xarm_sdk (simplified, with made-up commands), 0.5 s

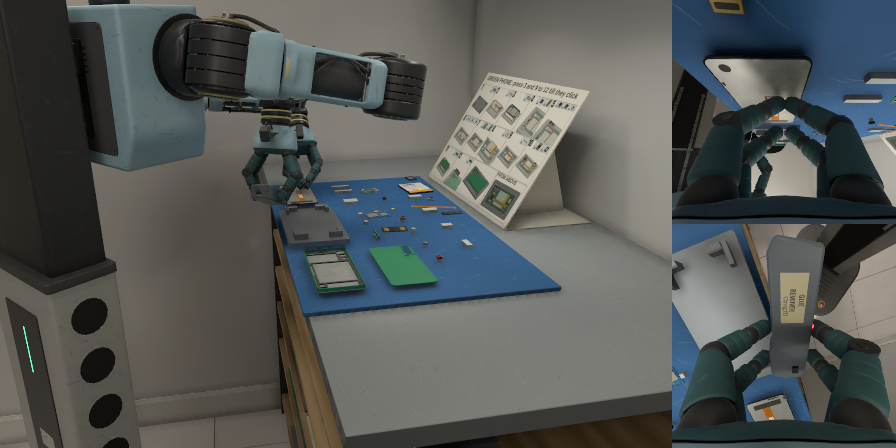R 307 -77 74, -23 -11 -97, -53 85 2, 32, tips 19 -19 130, 19 29 131, -19 32 133, -19 -21 131. L 499 20 42, -40 -50 -76, 77 -63 1, 0, tips 18 8 130, 19 -6 129, -19 -8 131, -19 9 131. Base. Camera -466 -881 401, 72 60 -33, 64 -77 -1
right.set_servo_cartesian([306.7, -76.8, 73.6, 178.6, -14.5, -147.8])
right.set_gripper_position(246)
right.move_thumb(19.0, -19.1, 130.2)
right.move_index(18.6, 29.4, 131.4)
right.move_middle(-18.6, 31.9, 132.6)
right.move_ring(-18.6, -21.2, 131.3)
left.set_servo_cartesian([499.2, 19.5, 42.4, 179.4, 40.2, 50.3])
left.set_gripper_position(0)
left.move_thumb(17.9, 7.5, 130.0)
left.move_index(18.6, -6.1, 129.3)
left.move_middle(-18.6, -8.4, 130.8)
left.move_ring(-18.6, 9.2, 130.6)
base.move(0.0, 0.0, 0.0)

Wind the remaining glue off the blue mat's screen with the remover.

right.set_servo_cartesian([309.5, -87.9, 77.2, 178.6, -14.7, -147.8])
right.set_gripper_position(128)
right.move_thumb(18.9, -5.9, 125.6)
right.move_index(18.6, 10.9, 126.6)
right.move_middle(-18.6, 22.8, 131.3)
right.move_ring(-18.6, -12.8, 128.8)
left.set_servo_cartesian([498.5, 19.2, 38.5, 179.6, 40.2, 50.4])
left.set_gripper_position(14)
left.move_thumb(18.2, 8.8, 130.7)
left.move_index(18.6, -9.3, 131.1)
left.move_middle(-18.6, -8.3, 131.0)
left.move_ring(-18.6, 8.9, 130.6)
base.move(0.1, 0.1, 0.0)
